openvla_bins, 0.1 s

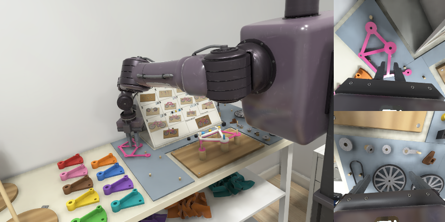R 441 45 1181, 20 89 41, -61 -22 76, 110. L -148 148 1110, 13 92 37, 96 -3 -26, 24. Base. Camera 1376, -13 -92 -37

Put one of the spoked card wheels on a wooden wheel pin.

128 130 128 131 129 124 254 128 128 128 128 128 128 55 128 128 128
